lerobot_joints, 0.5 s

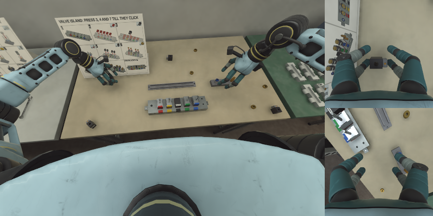R joints 96 87 -96 120 -84 78 -119, 411 -329 165, 11 19 -98, 87 -48 1, 67, tips 19 -42 131, 19 42 131, -19 41 131, -19 -41 131. L joints 66 53 -75 81 99 -71 26, 535 238 70, 4 -41 -91, -100 -9 -1, 34, tips 19 25 131, 19 -25 131, -19 -27 132, -19 27 131. Torso joints 715. Base. Camera 112 -6 571, 39 -4 -92, -9 -100 0
{"right_j1.pos": 95.8, "right_j2.pos": 87.3, "right_j3.pos": -96.2, "right_j4.pos": 119.5, "right_j5.pos": -84.2, "right_j6.pos": 78.2, "right_j7.pos": -119.4, "right_grip.pos": 60, "right_thumb_x.pos": 18.6, "right_thumb_y.pos": -41.6, "right_thumb_z.pos": 131.0, "right_index_x.pos": 18.6, "right_index_y.pos": 41.5, "right_index_z.pos": 131.2, "right_middle_x.pos": -18.6, "right_middle_y.pos": 40.9, "right_middle_z.pos": 131.4, "right_ring_x.pos": -18.6, "right_ring_y.pos": -41.4, "right_ring_z.pos": 131.1, "left_j1.pos": 66.1, "left_j2.pos": 53.4, "left_j3.pos": -75.4, "left_j4.pos": 81.1, "left_j5.pos": 98.6, "left_j6.pos": -70.5, "left_j7.pos": 26.5, "left_grip.pos": 31, "left_thumb_x.pos": 18.6, "left_thumb_y.pos": 25.5, "left_thumb_z.pos": 131.0, "left_index_x.pos": 18.6, "left_index_y.pos": -25.2, "left_index_z.pos": 131.1, "left_middle_x.pos": -18.6, "left_middle_y.pos": -27.4, "left_middle_z.pos": 131.5, "left_ring_x.pos": -18.6, "left_ring_y.pos": 27.1, "left_ring_z.pos": 131.0, "t1.pos": 714.7, "forward.pos": 0.0, "left.pos": 0.0, "turn_left.pos": 0.0}

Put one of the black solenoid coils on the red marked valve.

{"right_j1.pos": 95.8, "right_j2.pos": 87.4, "right_j3.pos": -96.3, "right_j4.pos": 119.6, "right_j5.pos": -84.2, "right_j6.pos": 78.2, "right_j7.pos": -119.5, "right_grip.pos": 60, "right_thumb_x.pos": 18.6, "right_thumb_y.pos": -41.3, "right_thumb_z.pos": 131.1, "right_index_x.pos": 18.6, "right_index_y.pos": 41.9, "right_index_z.pos": 131.2, "right_middle_x.pos": -18.6, "right_middle_y.pos": 41.2, "right_middle_z.pos": 131.4, "right_ring_x.pos": -18.6, "right_ring_y.pos": -40.9, "right_ring_z.pos": 131.5, "left_j1.pos": 73.6, "left_j2.pos": 34.1, "left_j3.pos": -79.2, "left_j4.pos": 74.5, "left_j5.pos": 99.9, "left_j6.pos": -97.3, "left_j7.pos": -21.3, "left_grip.pos": 31, "left_thumb_x.pos": 18.6, "left_thumb_y.pos": 25.1, "left_thumb_z.pos": 131.1, "left_index_x.pos": 18.6, "left_index_y.pos": -25.4, "left_index_z.pos": 131.1, "left_middle_x.pos": -18.6, "left_middle_y.pos": -19.8, "left_middle_z.pos": 129.4, "left_ring_x.pos": -18.6, "left_ring_y.pos": 19.6, "left_ring_z.pos": 130.1, "t1.pos": 715.1, "forward.pos": 0.1, "left.pos": 0.2, "turn_left.pos": 0.0}
